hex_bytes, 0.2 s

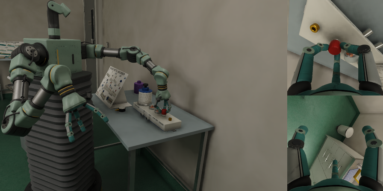R -207 358 694, 49 85 -19, 44 -44 -78, 142, tips 0 -82 147, 71 41 147, -71 41 147. L 154 457 1184, 15 99 9, -98 16 -10, 27, tips 0 22 144, 16 -17 145, -19 -4 145. Base. Camera 547, 1 29 96, 100 -5 0

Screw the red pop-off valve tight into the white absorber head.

8008008008008008000008008008008008008008008008008008008007F18017CDE4F8008A383F8AB6D389B6C084287F800800800
